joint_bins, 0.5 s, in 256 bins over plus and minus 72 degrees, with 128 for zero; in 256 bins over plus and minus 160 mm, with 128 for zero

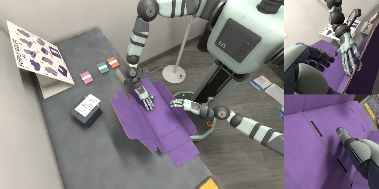R joints 99 19 16 82 -18 -29 -102, 469 -133 770, 0 0 -100, -8 100 0, 24, tips 46 87 62, 22 119 83, 3 130 85, -15 119 84. L joints 68 49 46 129 -46 23 -132, 369 34 859, 37 -45 -81, -54 60 -59, 69, tips 14 4 104, 18 -78 106, 4 -79 105, -10 -79 102. Torso joints 744. Base. Camera 689 197 1510, -27 -43 -86, -85 53 0

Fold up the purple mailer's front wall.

128 128 128 128 128 128 128 31 128 128 128 129 130 125 128 127 129 129 129 127 159 113 135 114 191 141 191 160 127 126 128 128 128 128 128 128 128 128 128 128 129 128 128 128
